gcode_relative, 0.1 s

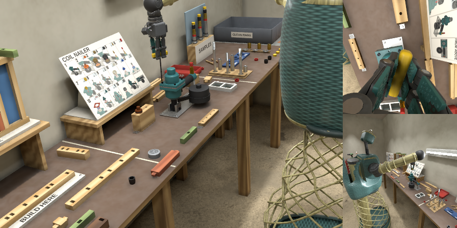R 758 -164 299, -1 0 -100, 80 -60 -1, 17. Base. Camera 13 1521 845, 35 -84 -42, -93 -35 -9

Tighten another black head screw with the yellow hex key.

G91 G1 X0.0 Y0.0 Z0.0 A0.2 B-0.2 C11.1 S0.0
